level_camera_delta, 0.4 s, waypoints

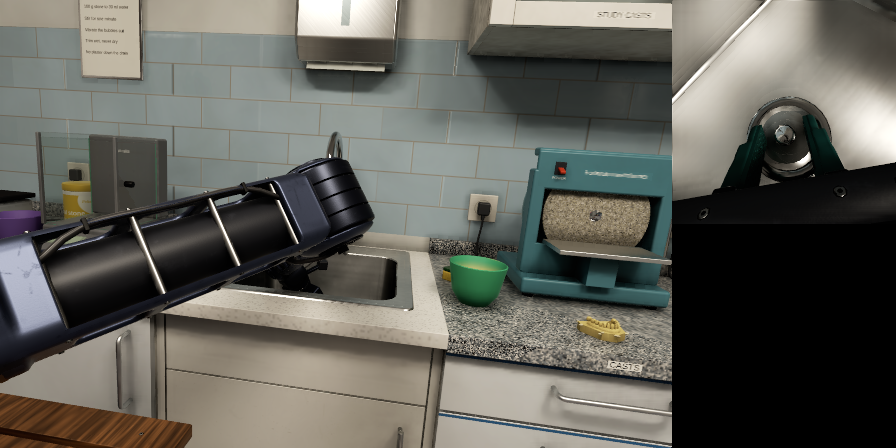R -18 471 1108, 44 80 42, 69 0 -73, 38. Camera 499, 1 19 98, 100 -6 0

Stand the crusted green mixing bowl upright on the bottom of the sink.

R520417473499500499500
